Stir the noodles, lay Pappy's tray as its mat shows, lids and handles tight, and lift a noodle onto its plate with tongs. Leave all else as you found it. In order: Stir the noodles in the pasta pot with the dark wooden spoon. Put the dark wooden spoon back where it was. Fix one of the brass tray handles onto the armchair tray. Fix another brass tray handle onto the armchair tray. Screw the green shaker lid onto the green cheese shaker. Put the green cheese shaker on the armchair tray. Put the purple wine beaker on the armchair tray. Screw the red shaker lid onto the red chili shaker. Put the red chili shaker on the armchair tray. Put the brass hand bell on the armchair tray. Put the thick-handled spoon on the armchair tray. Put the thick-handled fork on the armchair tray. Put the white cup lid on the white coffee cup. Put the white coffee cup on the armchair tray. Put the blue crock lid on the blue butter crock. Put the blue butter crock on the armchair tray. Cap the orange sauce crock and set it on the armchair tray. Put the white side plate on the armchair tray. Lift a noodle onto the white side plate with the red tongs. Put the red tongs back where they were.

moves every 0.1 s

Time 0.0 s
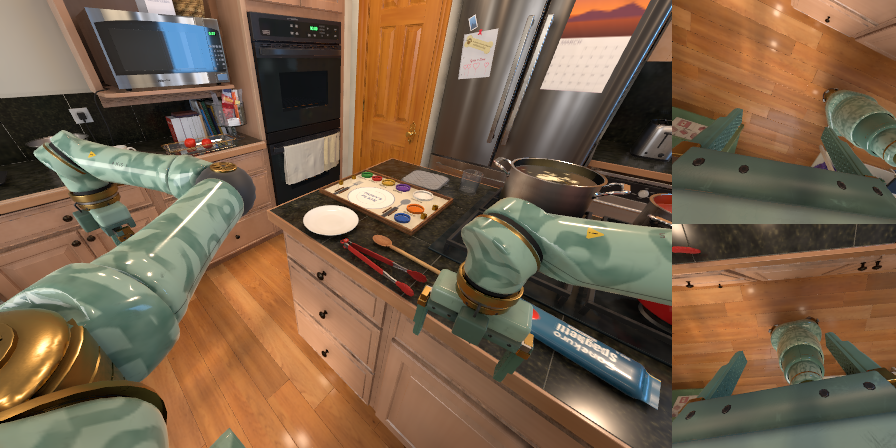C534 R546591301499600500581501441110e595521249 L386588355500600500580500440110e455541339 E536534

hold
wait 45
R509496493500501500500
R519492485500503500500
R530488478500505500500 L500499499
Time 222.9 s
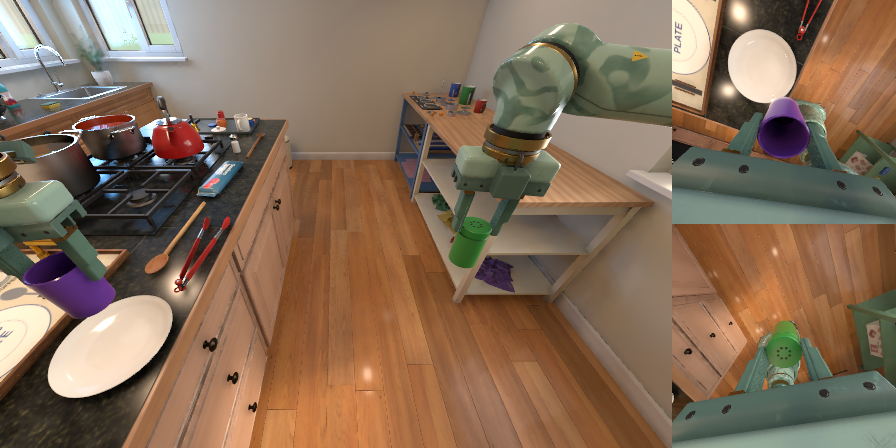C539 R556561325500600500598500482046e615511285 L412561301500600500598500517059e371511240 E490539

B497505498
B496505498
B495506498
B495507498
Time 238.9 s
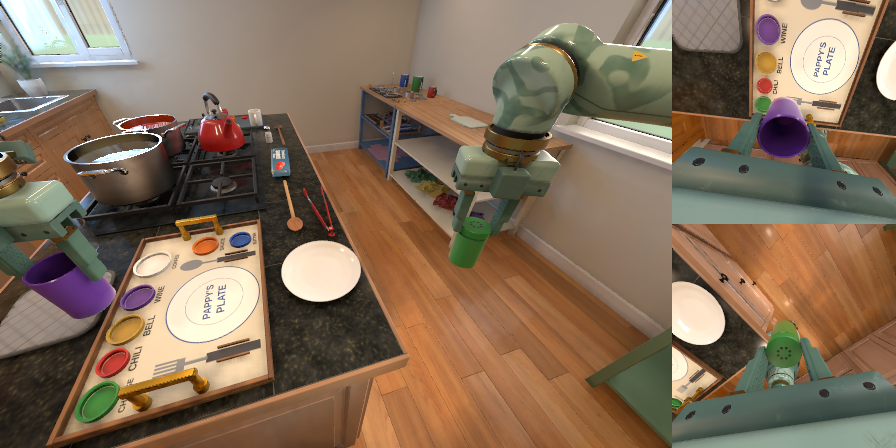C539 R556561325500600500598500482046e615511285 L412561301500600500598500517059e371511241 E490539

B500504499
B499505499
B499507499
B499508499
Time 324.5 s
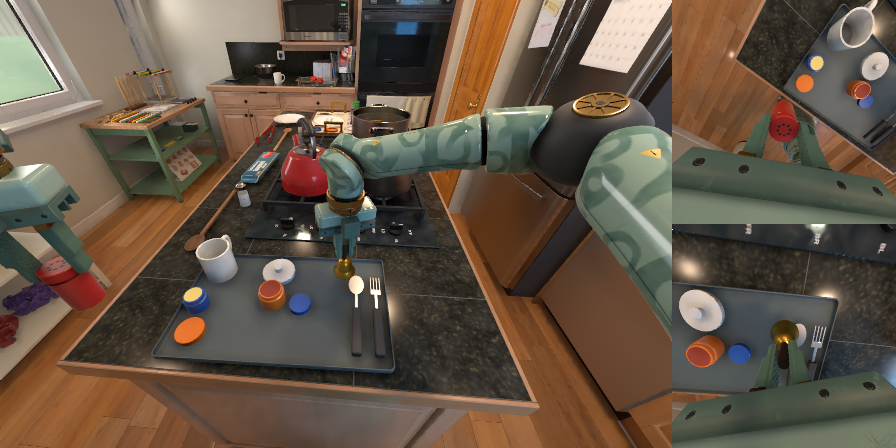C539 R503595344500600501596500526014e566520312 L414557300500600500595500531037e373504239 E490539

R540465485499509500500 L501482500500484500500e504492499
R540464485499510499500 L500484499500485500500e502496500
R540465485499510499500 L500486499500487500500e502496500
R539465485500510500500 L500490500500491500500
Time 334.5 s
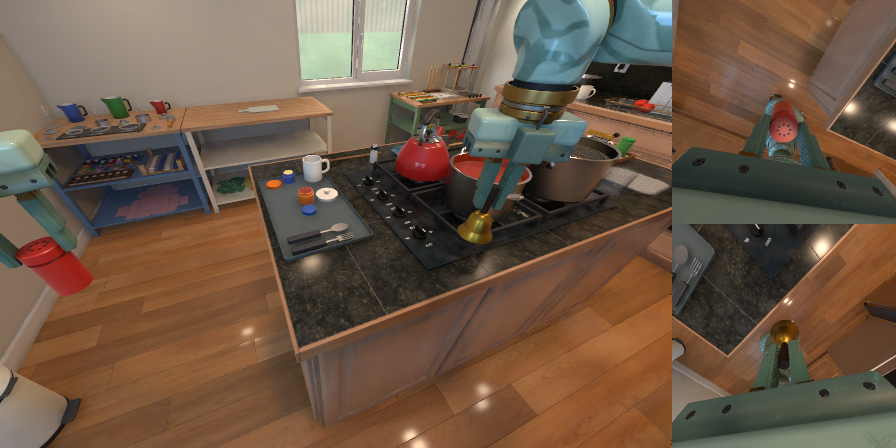C539 R556549325500600500598500483014e613501280 L413549300500600500583500556037e374500238 E490539

B501493503
B501491504
B501491505
B501490505
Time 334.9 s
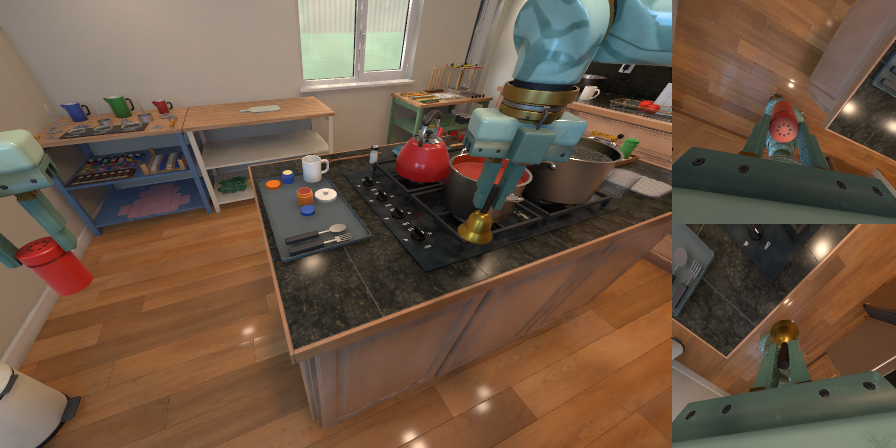C539 R556549325500600500598500483014e613501280 L413549300500600500583500556037e374500239 E490539

B501490505
B501489504
B501489504
B501490505
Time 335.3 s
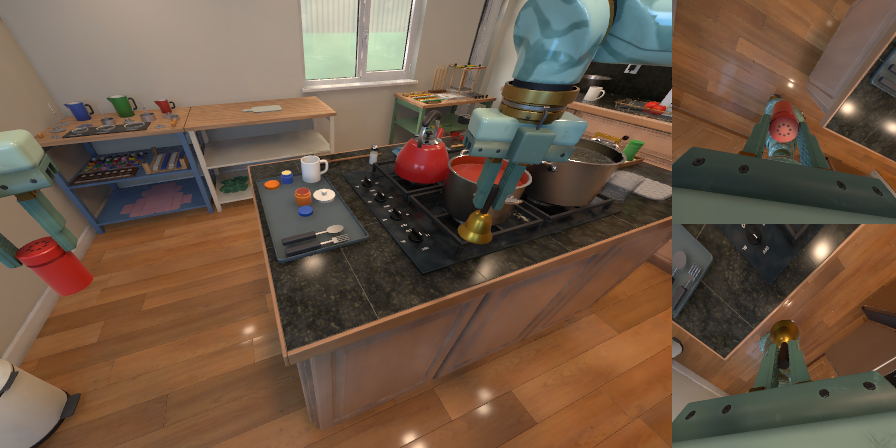C539 R556549325500600500598500483014e612501280 L413549300500600500583500556037e374500238 E490539

B501491505
B501492504
B501493503
B501494503
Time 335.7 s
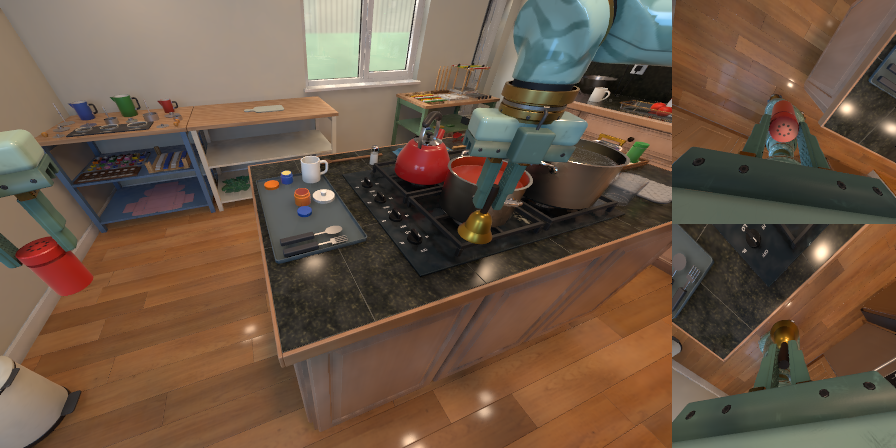C539 R556549325500600500598500483014e613501280 L413549300500600500583500556037e374500238 E490539

B500495502
B500497501
hold
B500499501
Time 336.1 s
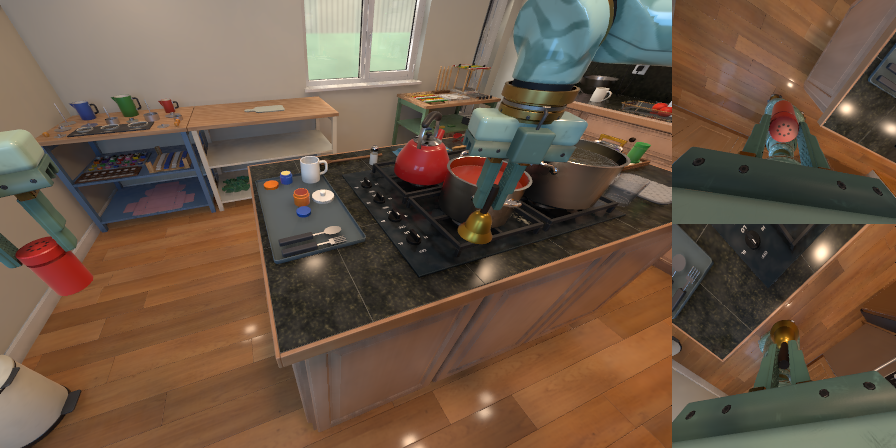C539 R556549325500600500598500483014e613501280 L413549300500600500583500556037e375500238 E490539

B500498501
B501496502
B501494502
B501493503
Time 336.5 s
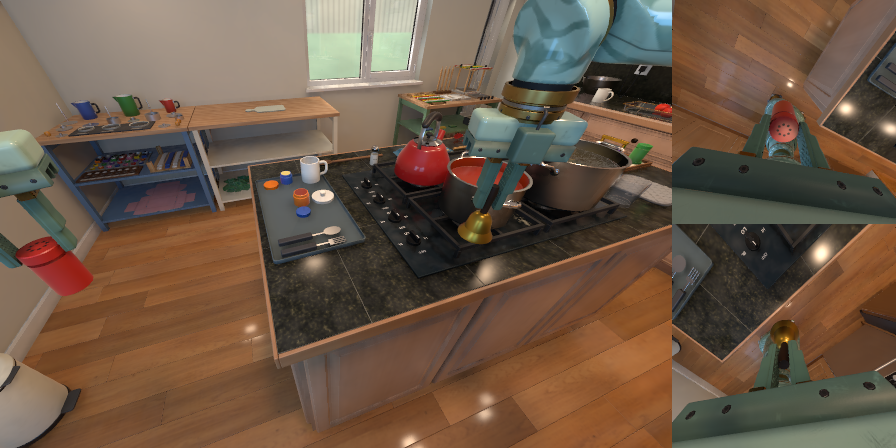C539 R556549325500600500598500483014e613501280 L413549300500600500583500556037e374500238 E490539

B501492504
B501491504
B501490504
B501490505
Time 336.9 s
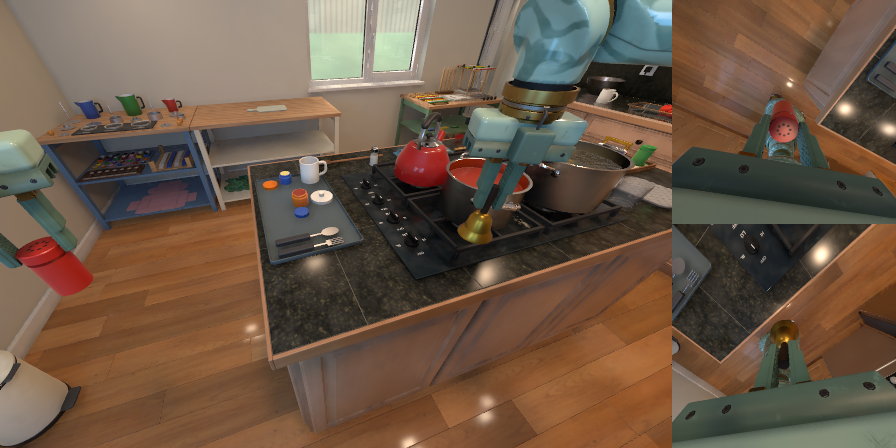C539 R556549325500600500598500483014e612501280 L413549300500600500583500556037e374500238 E490539

B501490505
B501490505
B501490504
B501490505
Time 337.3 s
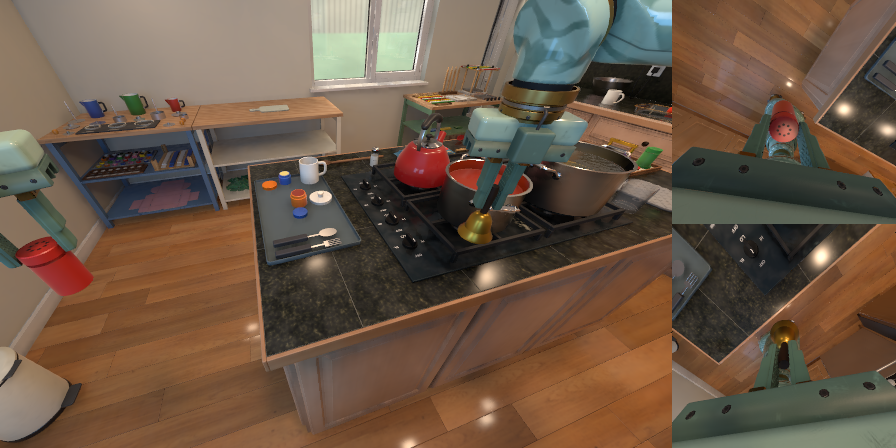C539 R556549325500600500598500483014e613501280 L413549300500600500583500556037e374500238 E490539

B501491504
B501492504
B500493503
B500495502
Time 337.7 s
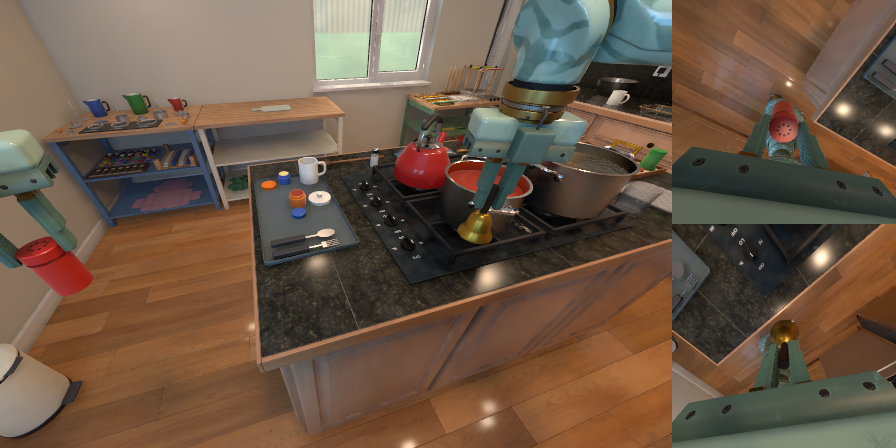C539 R556549325500600500598500483014e613501280 L413549300500600500583500556037e375500238 E490539

B500496501
hold
hold
B501499501
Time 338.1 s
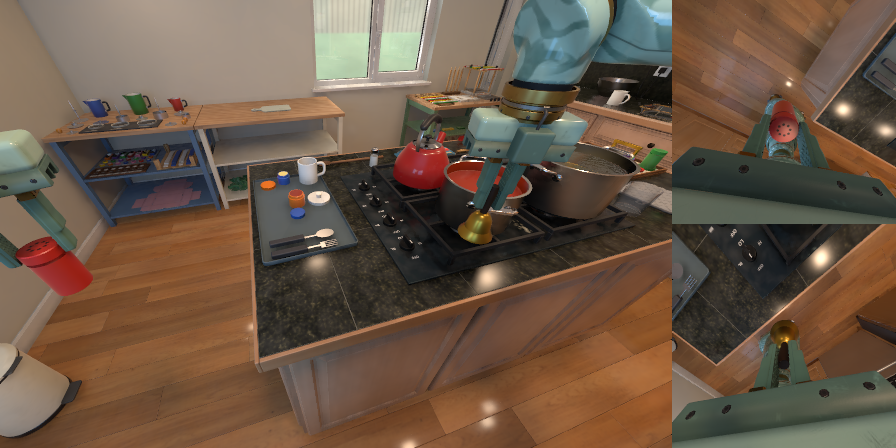C539 R556549325500600500598500483014e613501280 L413549300500600500583500556037e375500238 E490539

B501497502
B501495503
B500494503
B500493503
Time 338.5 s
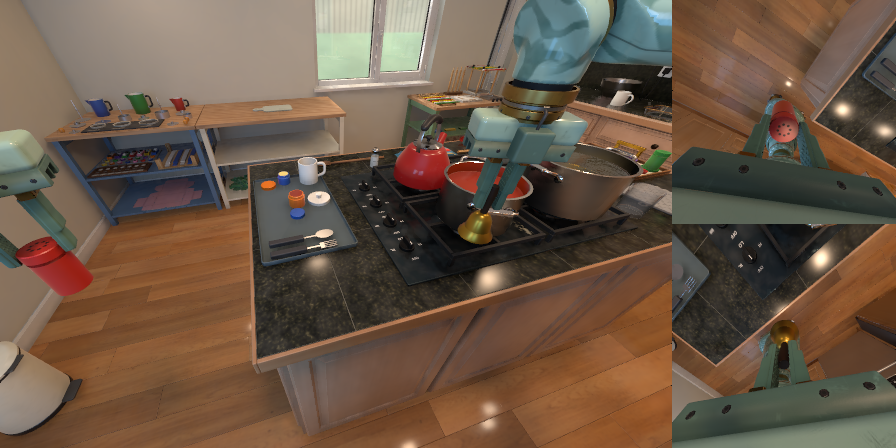C539 R556549325500600500598500483014e612501280 L413549300500600500583500556037e374500238 E490539

B501492503
B501491504
B501490505
B501489505
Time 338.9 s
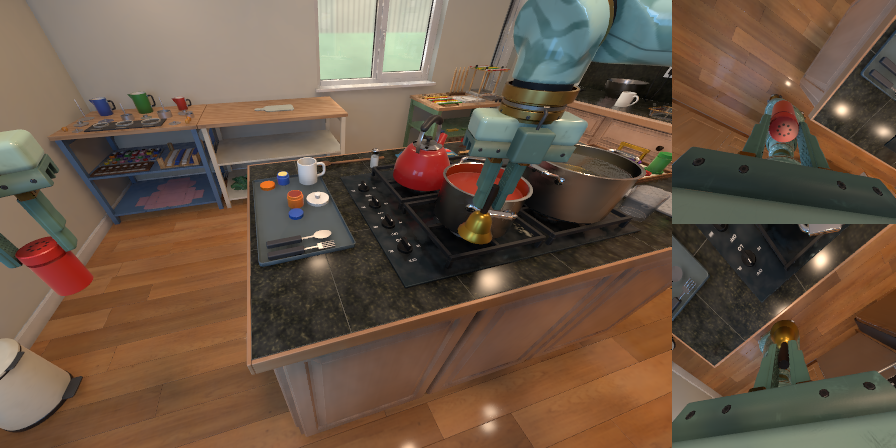C539 R556549325500600500598500483014e612501280 L413549300500600500583500556037e374500238 E490539

B501489505
B501489505
B501490505
B501491504
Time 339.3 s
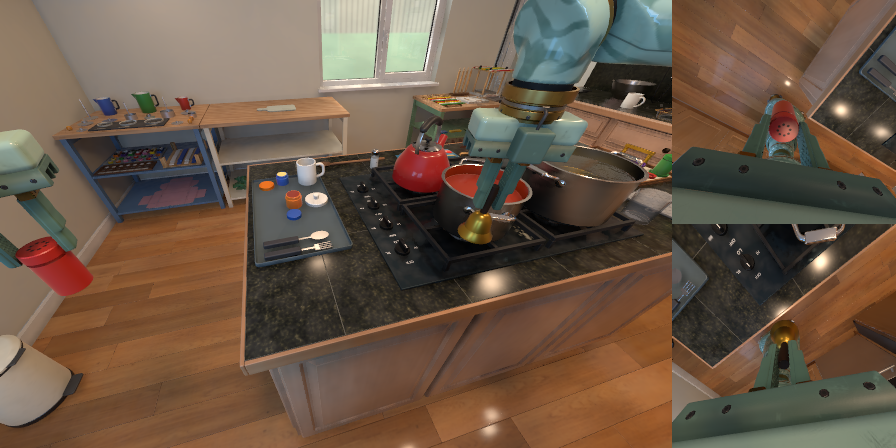C539 R556549325500600500598500483014e612501280 L413549300500600500583500556037e374500238 E490539

B501492504
B501493503
B501494503
B501495502
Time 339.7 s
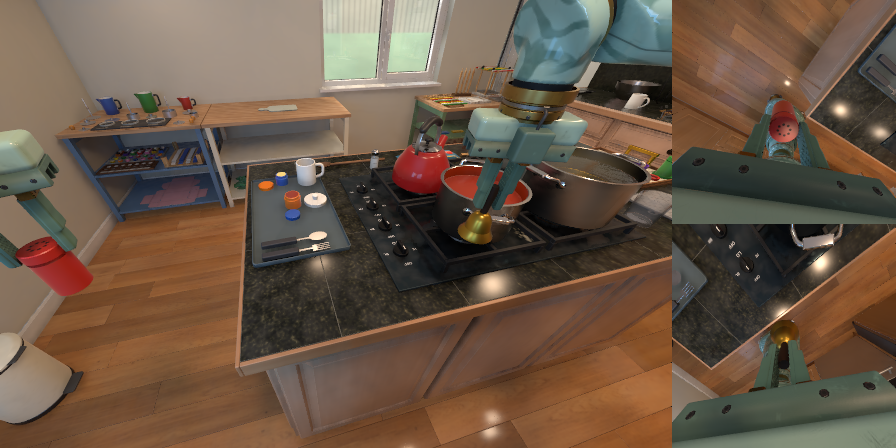C539 R556549325500600500598500483014e613501280 L413549300500600500583500556037e374500238 E490539

hold
hold
B500499500
B500498501
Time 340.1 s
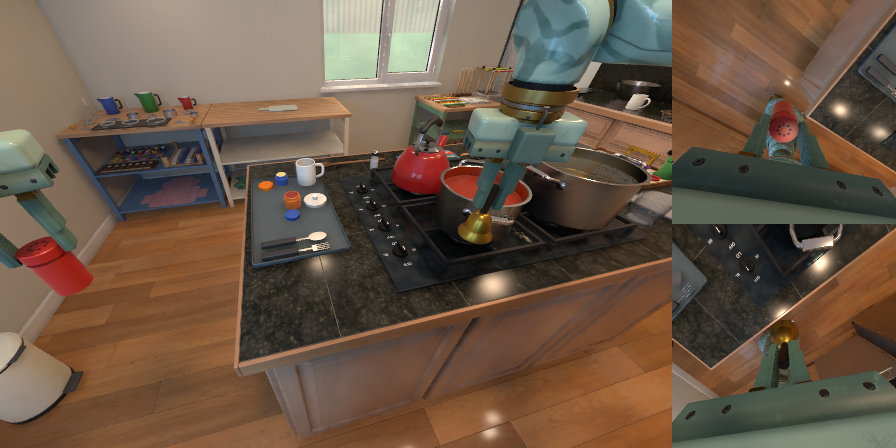C539 R556549325500600500598500483014e613501280 L413549300500600500583500556037e375500238 E490539

B500496502
B500494503
B501493503
B501492504
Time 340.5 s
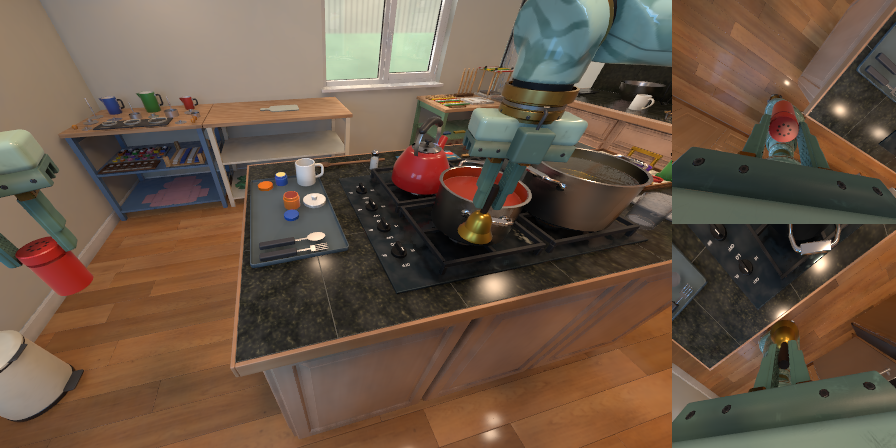C539 R556549325500600500598500483014e612501280 L413549300500600500583500556037e374500238 E490539

B501491504
B501490504
B501490504
B501490505
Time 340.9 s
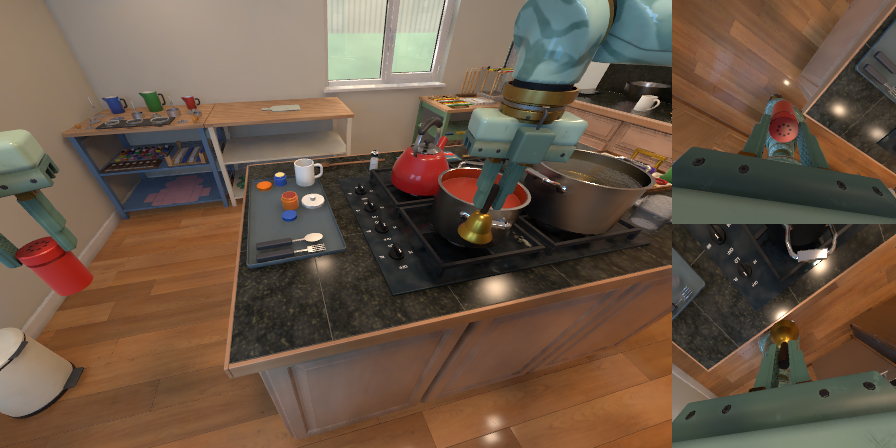C539 R556549325500600500598500483014e612501280 L413549300500600500583500556037e374500238 E490539

B501490505
B501490505
B501490505
B501491504
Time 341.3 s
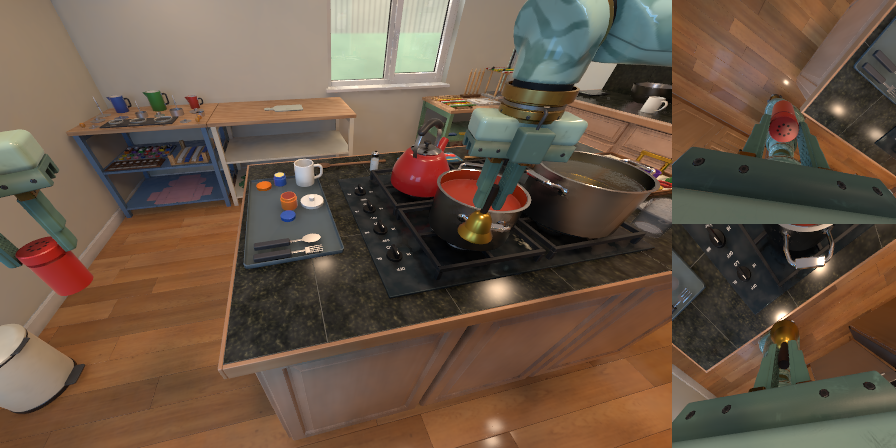C539 R556549325500600500598500483014e612501280 L413549300500600500583500556037e374500238 E490539

B501492503
B501493503
B500495503
B500496502
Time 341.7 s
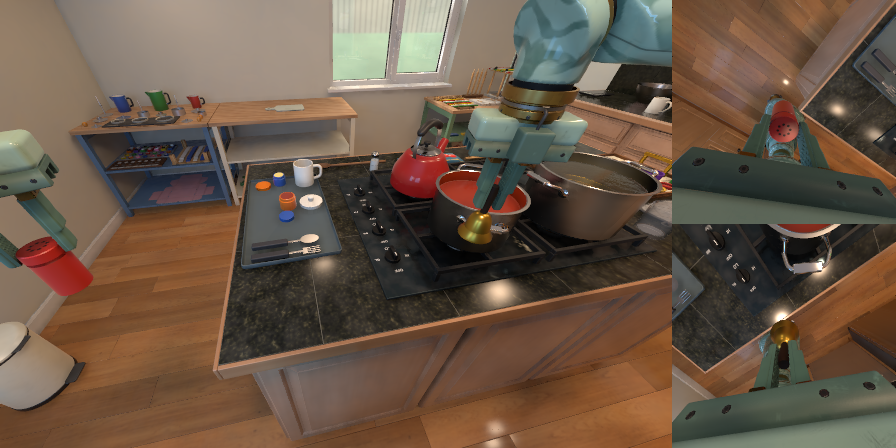C539 R556549325500600500598500483014e613501280 L413549300500600500583500556037e375500238 E490539

hold
hold
B500499500
B500497501
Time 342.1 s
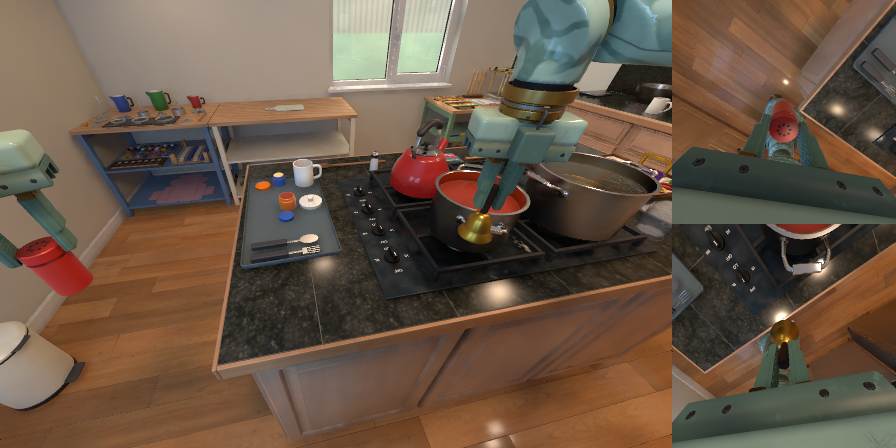C539 R556549325500600500598500483014e613501280 L413549300500600500583500556037e375500238 E490539

B501495502
B501494503
B501493504
B501492504
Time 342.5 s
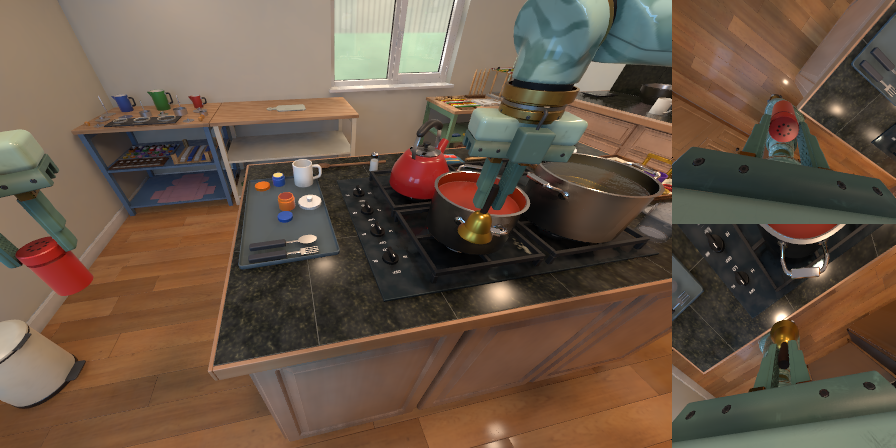C539 R556549325500600500598500483014e613501280 L413549300500600500583500556037e374500238 E490539

B501490504
B501490505
B501489505
B501489505
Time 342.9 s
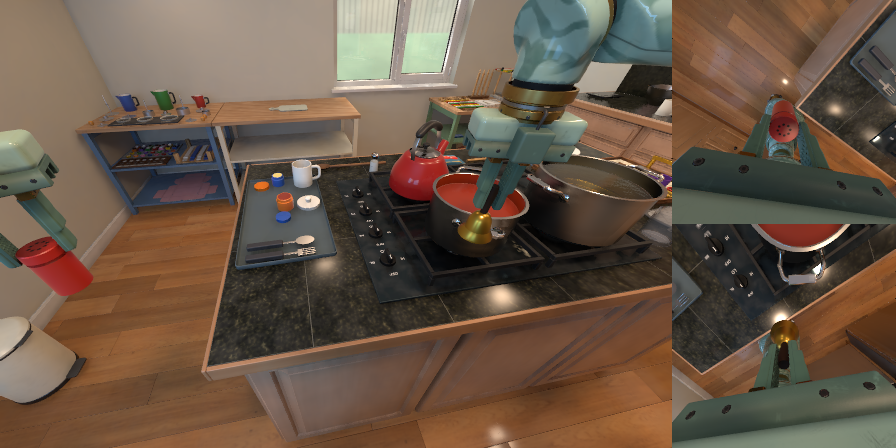C539 R556549325500600500598500483014e612501280 L413549300500600500583500556037e374500238 E490539

B501490505
B501490505
B501491504
B501491504
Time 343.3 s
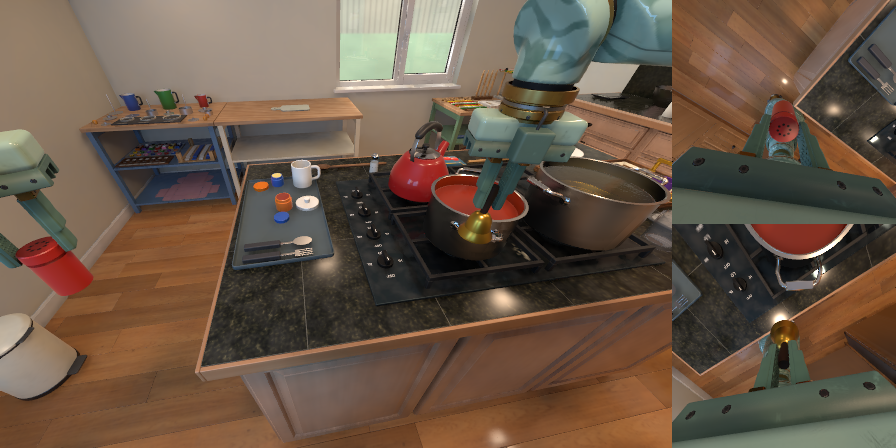C539 R556549325500600500598500483014e612501280 L413549300500600500583500556037e374500238 E490539

B501493503
B501494503
B500495502
B500496502
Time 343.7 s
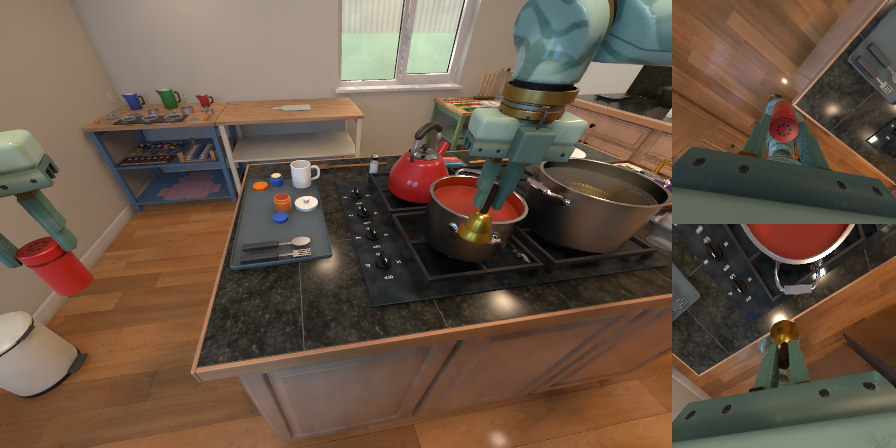C539 R556549325500600500598500483014e613501280 L413549300500600500583500556037e375500238 E490539

hold
hold
B500498500
B500497501
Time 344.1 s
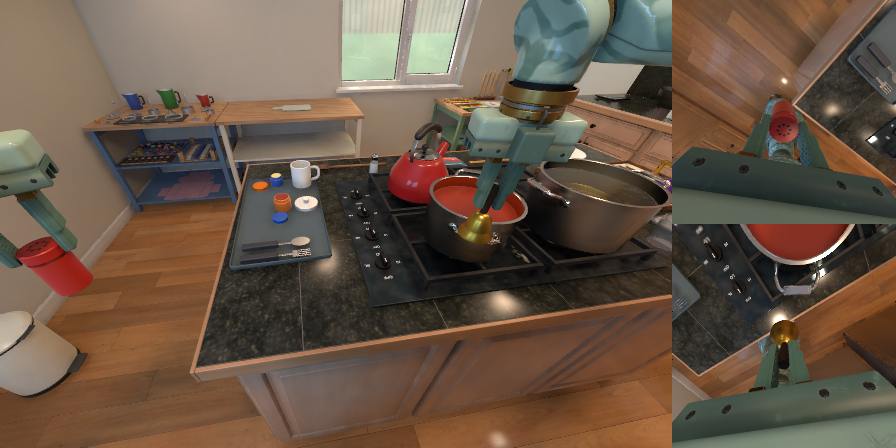C539 R556549325500600500598500483014e613501280 L413549300500600500583500556037e375500238 E490539

B501495502
B501494503
B501492504
B501491504
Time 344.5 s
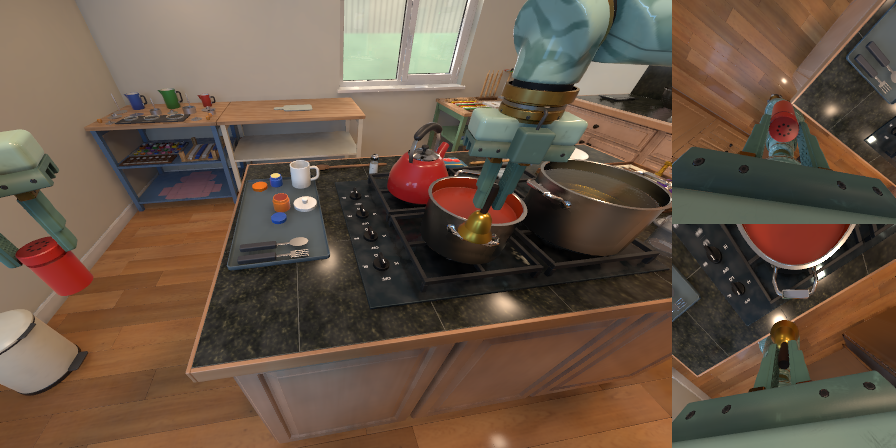C539 R556549325500600500598500483014e613501280 L413549300500600500583500556037e374500238 E490539

B501490504
B501490505
B501490505
B501490505
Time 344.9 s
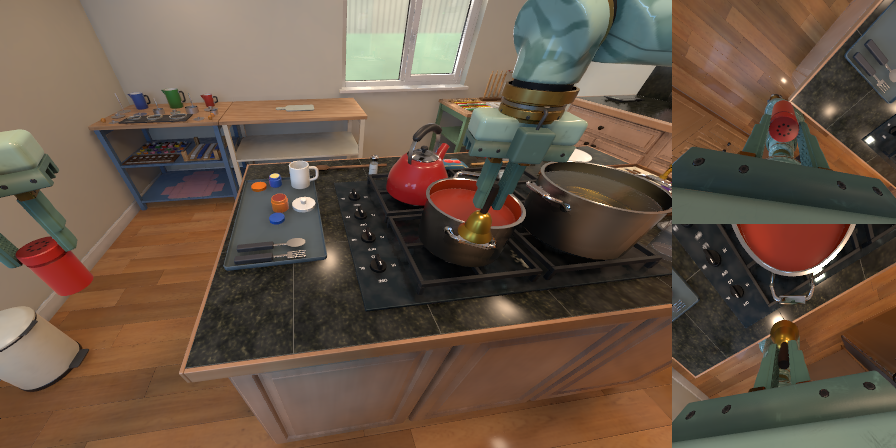C539 R556549325500600500598500483014e613501280 L413549300500600500583500556037e375500238 E490539

B501490505
B501490505
B501490504
B501491503
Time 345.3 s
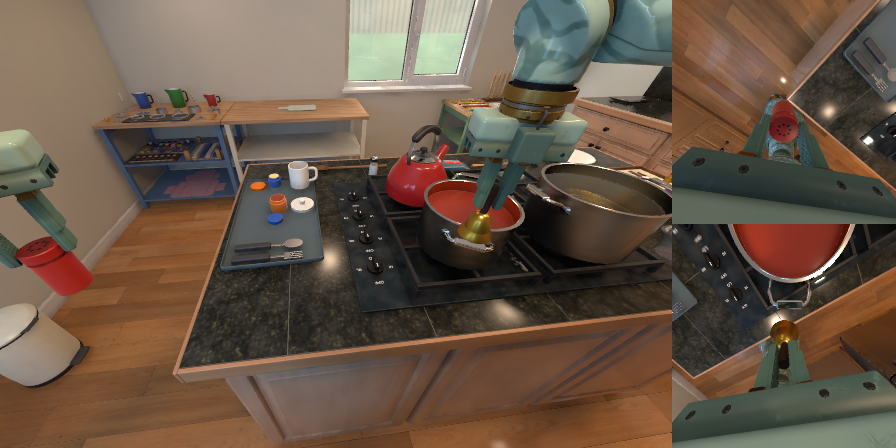C539 R556549325500600500598500483014e612501280 L413549300500600500583500556037e374500238 E490539

B501493503
B500495503
B500496502
hold
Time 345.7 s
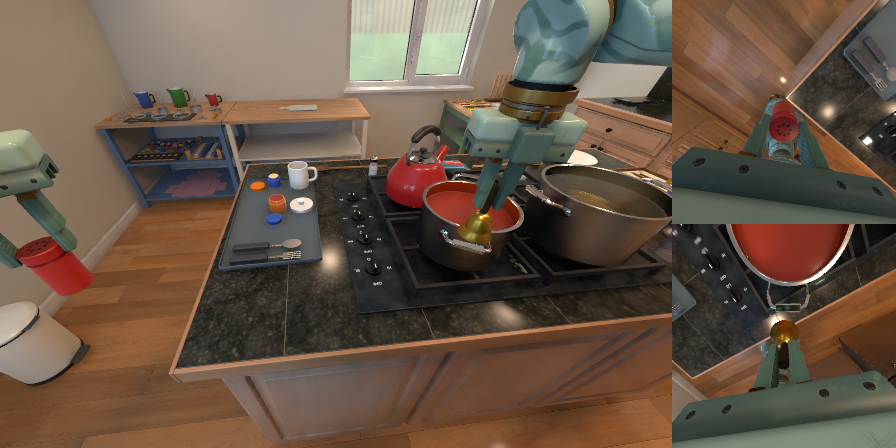C539 R556549325500600500598500483014e613501280 L413549300500600500583500556037e375500238 E490539

B500499501
B500499501
B501497501
B501496501
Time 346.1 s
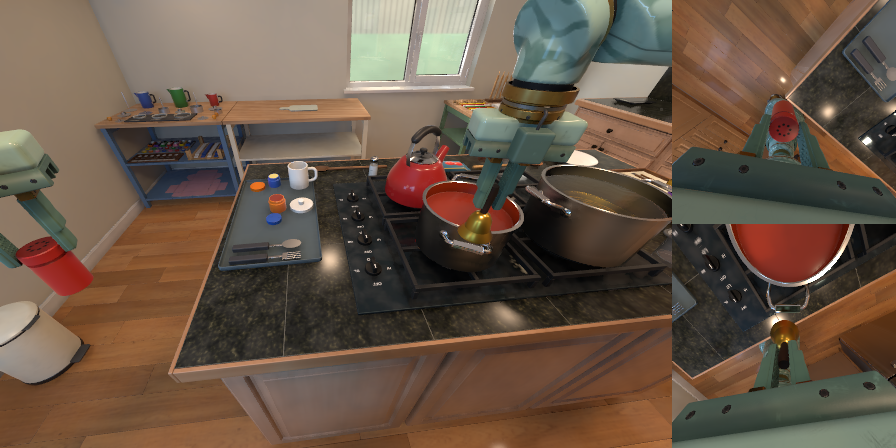C539 R556549325500600500598500483014e613501281 L413549300500600500583500556037e375500238 E490539

B501494502
B500493503
B501492504
B501491505
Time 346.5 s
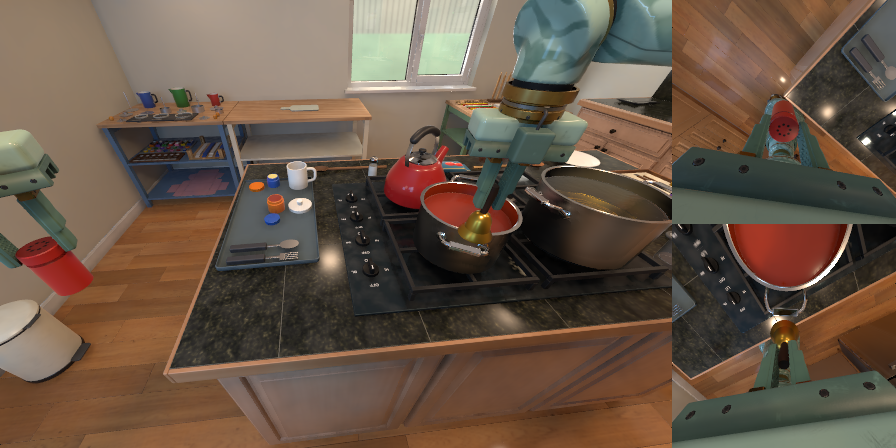C539 R556549325500600500598500483014e613501280 L413549300500600500583500556037e374500239 E490539

B501490505
B501490505
B501490504
B501489505
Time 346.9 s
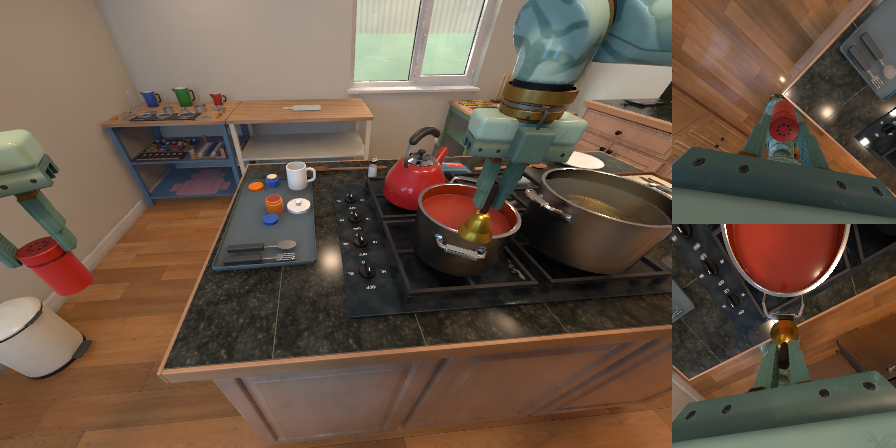C539 R556549325500600500598500483014e612501280 L413549300500600500583500556037e374500238 E490539

B501489505
B501490505
B501491504
B501492503
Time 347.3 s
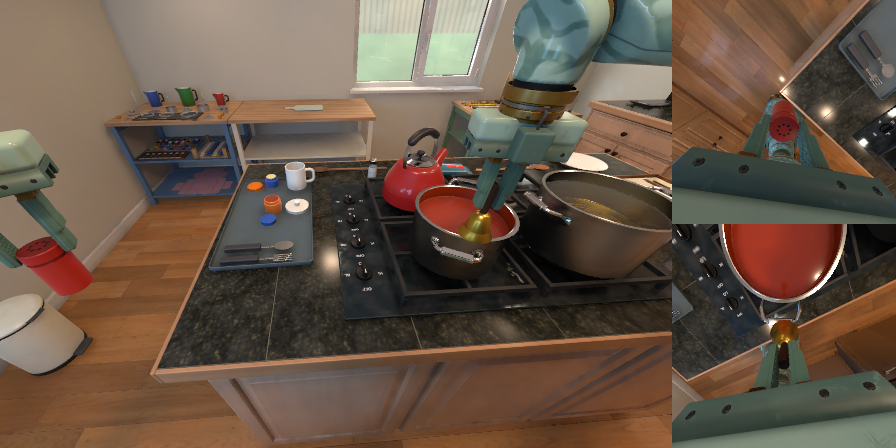C539 R556549325500600500598500483014e612501280 L413549300500600500583500556037e374500238 E490539

B501494503
B500495502
B500496502
hold
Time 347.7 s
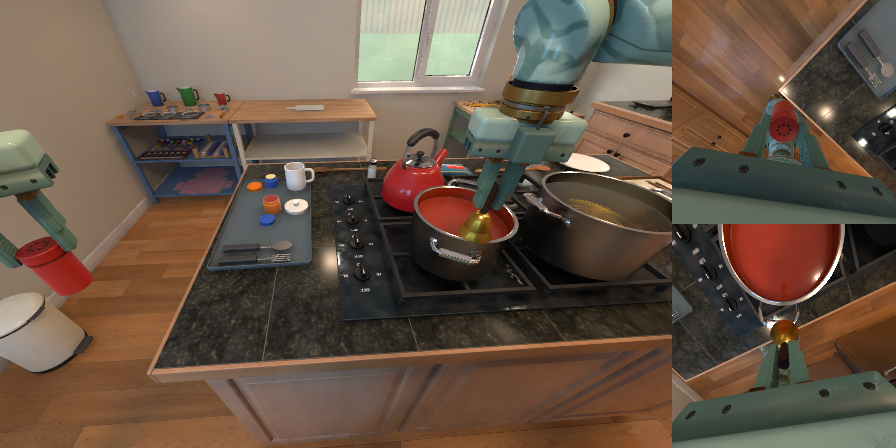C539 R556549325500600500598500483014e613501280 L413549300500600500583500556037e375500238 E490539

B501498501
B501496501
B501493503
B501489505
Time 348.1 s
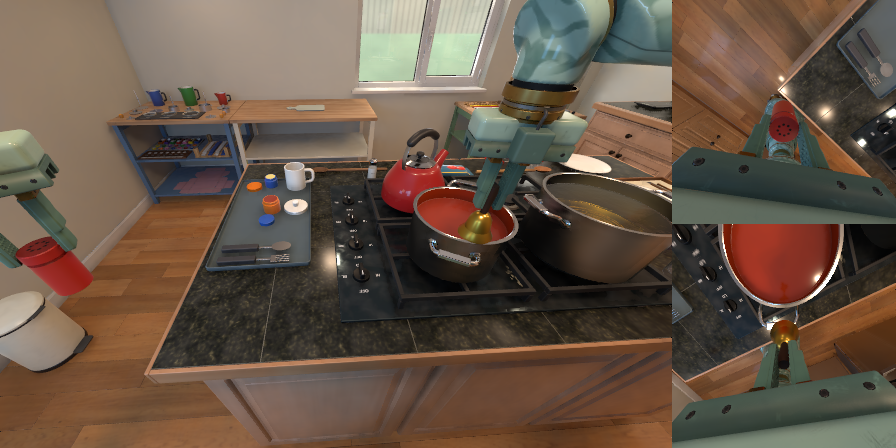C539 R556549325500600500598500483014e613501280 L413549300500600500583500556037e375500238 E490539

B501487507
B501486507
B501487506
B501489504
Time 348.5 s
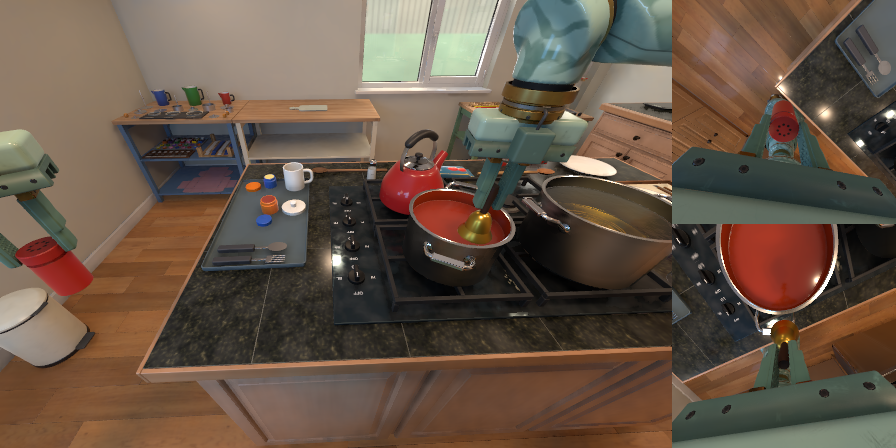C539 R556549325500600500598500483014e612501280 L413549300500600500583500556037e374500238 E490539

B501494503
hold
B500499500
B499497500
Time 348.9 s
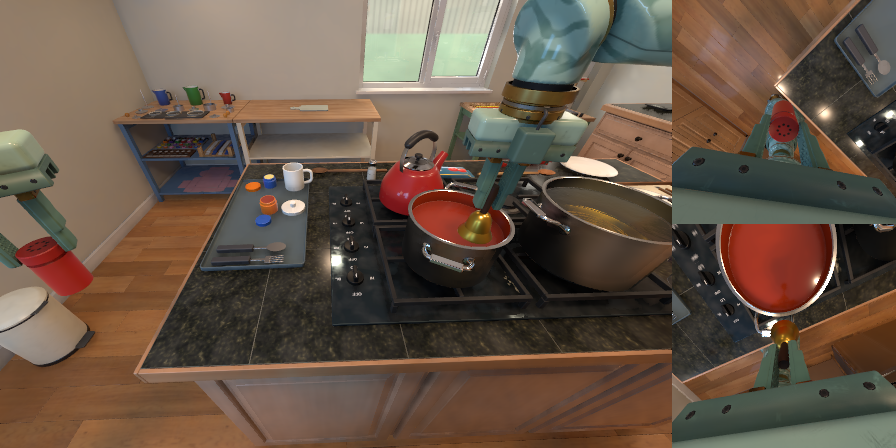C539 R556549325500600500598500483014e613501280 L413549300500600500583500556037e375500238 E490539

B499495500
B499494500
B499493500
B499491501
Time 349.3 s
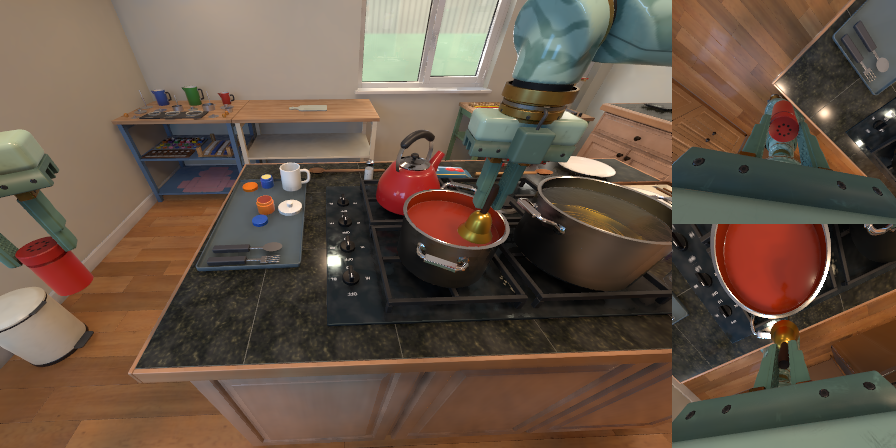C539 R556549325500600500598500483014e612501280 L413549300500600500583500556037e374500238 E490539

B499490501
B499490501
B499490501
B499490501
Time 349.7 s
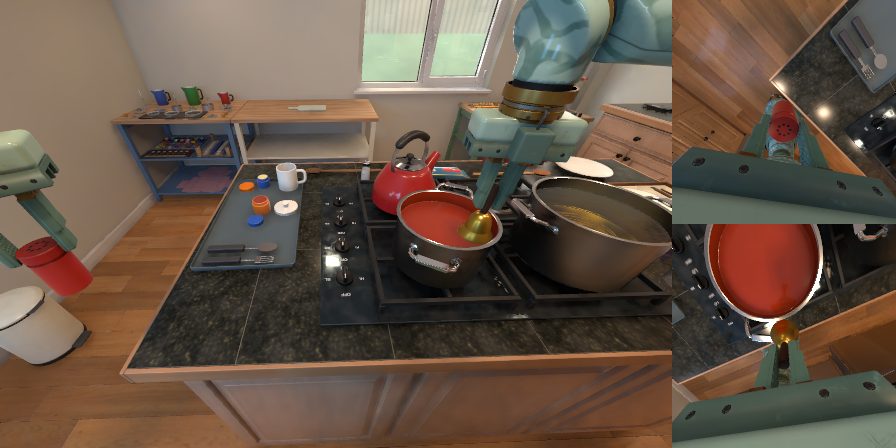C539 R556549325500600500598500483014e613501280 L413549300500600500583500556037e375500238 E490539

B498490501
B498490501
B499490500
B499491500
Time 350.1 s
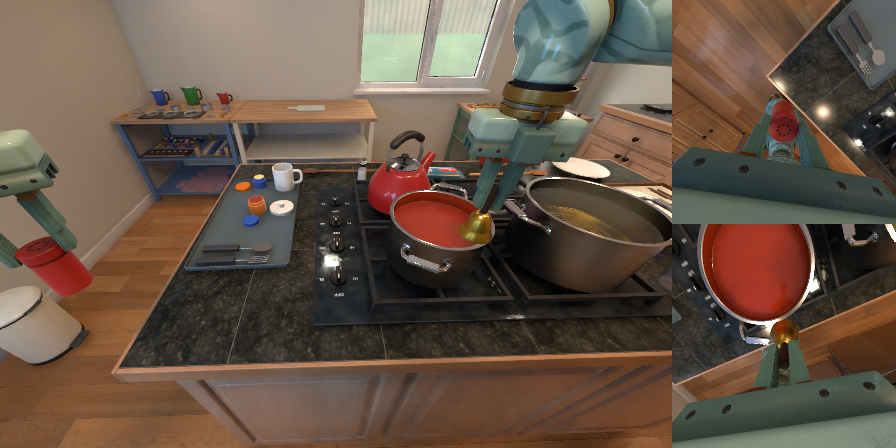C539 R556549325500600500598500483014e612501281 L413549300500600500583500556037e374500238 E490539

B499493500
B499494501
B500496501
B500497500
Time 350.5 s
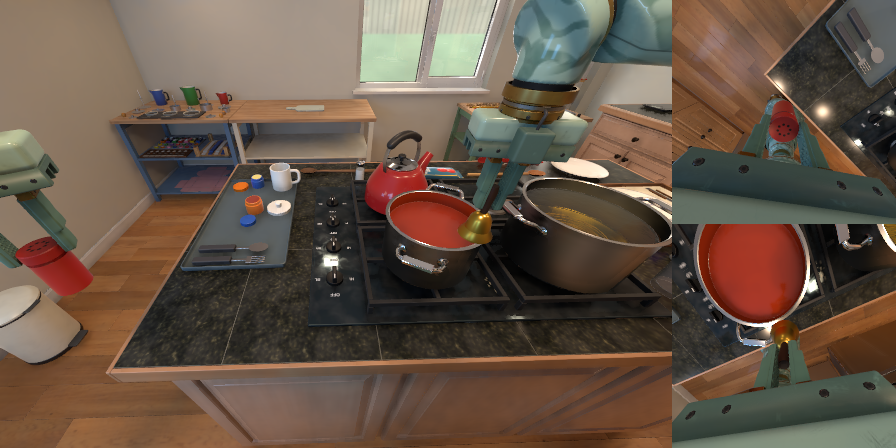C539 R556549325500600500598500483014e613501280 L413549300500600500583500556037e375500238 E490539

hold
hold
B500498501
B499496501
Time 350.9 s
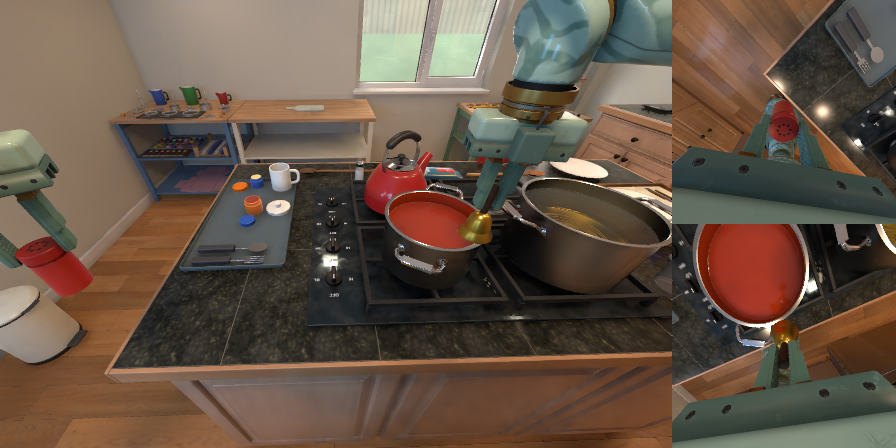C539 R556549325500600500598500483014e613501280 L413549300500600500583500556037e375500239 E490539

B499495500
B499493500
B499492501
B499491501
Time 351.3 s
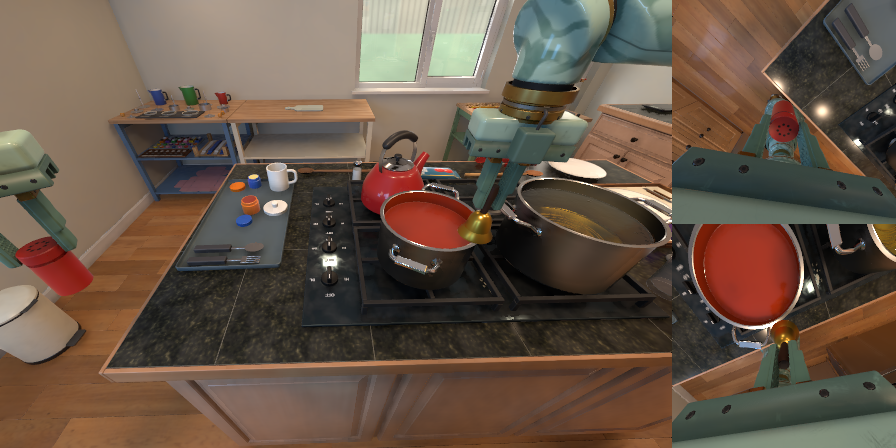C539 R556549325500600500598500483014e612501280 L413549300500600500583500556037e374500238 E490539

B499491500
B499490501
B498489501
B498489501
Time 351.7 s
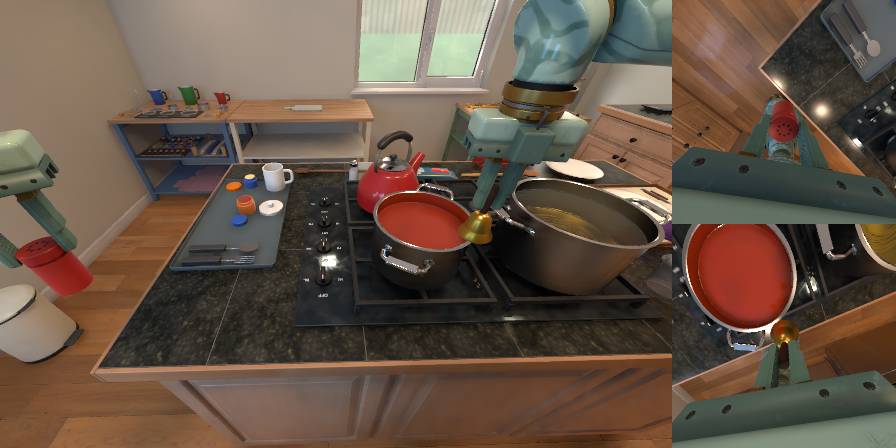C539 R556549325500600500598500483014e613501280 L413549300500600500583500556037e375500238 E490539

B499490500
B499491501
B499491501
B499492501
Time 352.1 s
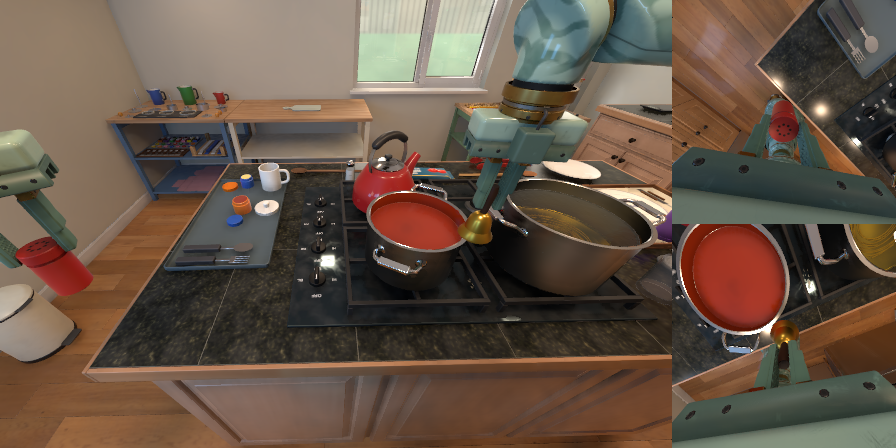C539 R556549325500600500598500483014e613501280 L413549300500600500583500556037e375500238 E490539

B499493500
B499495500
B499496500
hold
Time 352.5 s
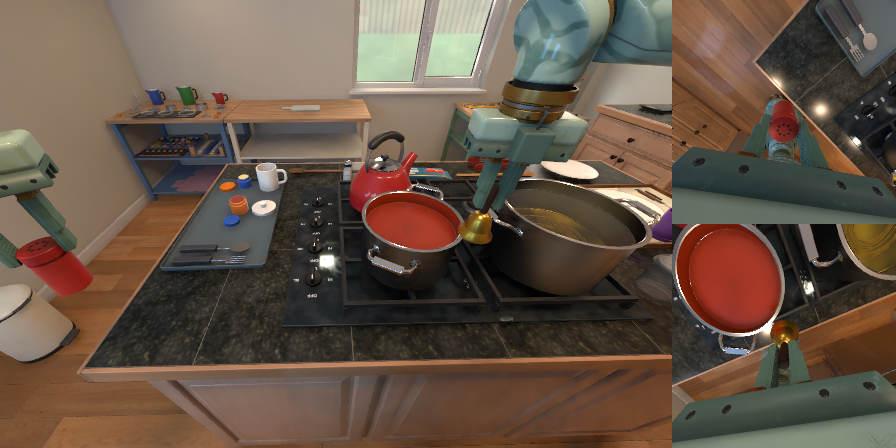C539 R556549325500600500598500483014e613501280 L413549300500600500583500556037e375500238 E490539

hold
B500499500
B500497500
B500495501
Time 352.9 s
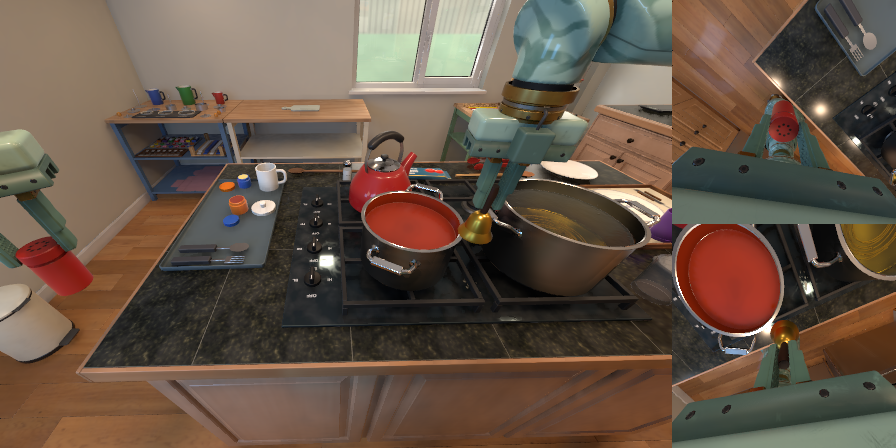C539 R556549325500600500598500483014e613501280 L413549300500600500583500556037e375500238 E490539

B499494501
B499493501
B499491500
B499490500
